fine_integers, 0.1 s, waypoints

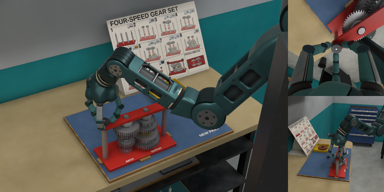R 240 462 176, 0 0 -100, -57 -82 0, 33, tips 0 -24 153, 23 13 153, -20 12 153. Base. Camera -778 336 989, 82 0 -58, 2 -100 2
24045,46216,17592,-29997,9318,31,3289,0,-2396,15261,2316,1337,15271,-2039,1177,15277,0,0,0

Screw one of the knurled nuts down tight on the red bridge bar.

23980,46388,17547,-29996,9329,22,95,0,-624,14513,225,142,14170,103,-63,14128,-43,0,14
